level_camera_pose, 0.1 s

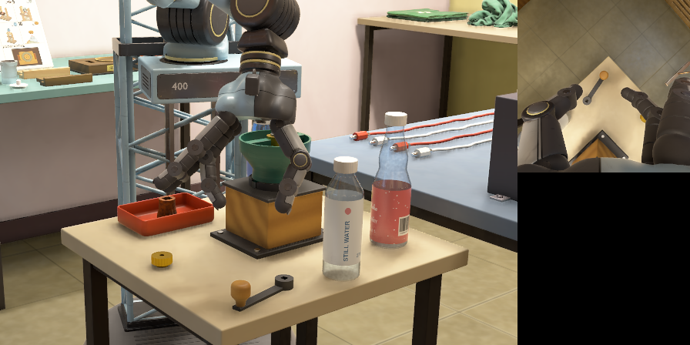R -9 354 1127, -7 90 -43, -99 -1 14, 69, tips 0 -50 177, 30 119 162, 0 42 178, -30 125 157. Camera 1318, 0 27 96, 100 -1 0
R498589532493590457401499514069t500500500i500500500m500500500r500500500

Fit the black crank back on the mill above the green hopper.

R497597524489589456402498522065t500504499i500504496m500501499r500499500
